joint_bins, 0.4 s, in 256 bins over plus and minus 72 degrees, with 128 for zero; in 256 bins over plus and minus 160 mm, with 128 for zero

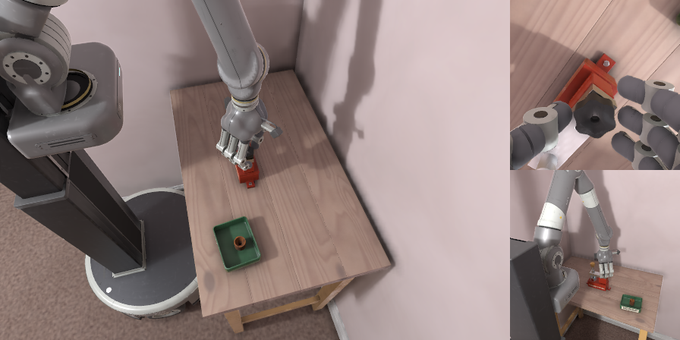R joints 0 30 -16 130 15 25 106, 445 -100 138, 0 -1 -100, -82 -57 1, 43, tips 0 -34 176, 30 29 178, 0 32 178, -30 29 178. Torso joints 867. Camera 342 -594 798, 14 54 -83, 97 -25 0

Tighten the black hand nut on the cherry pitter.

136 127 137 128 117 127 100 36 128 131 127 128 127 128 128 127 128 128 126 128 128
